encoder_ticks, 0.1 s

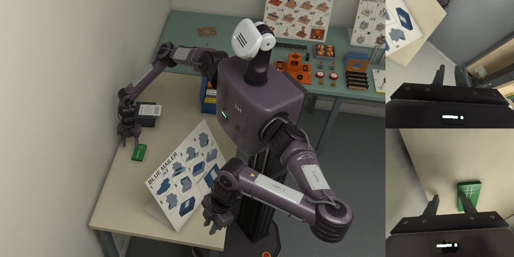R joints 21 67 -57 69 -45 4 31, 388 -471 847, 14 20 -97, -77 64 2, 54. L joints 119 72 -112 140 -81 -3 157, 373 250 1185, 24 -1 -97, 0 100 -1, 24. Torso joints 924. Base. Camera 720 734 2382, -33 -56 -76, -87 50 0
2285,2810,1402,2829,1540,2093,2399,54,3401,2864,777,3638,1123,2017,3835,24,924,0,0,2048

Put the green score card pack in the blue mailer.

2254,2867,1420,2923,1558,2078,2442,81,3404,2870,778,3644,1121,2017,3836,24,925,0,0,2048
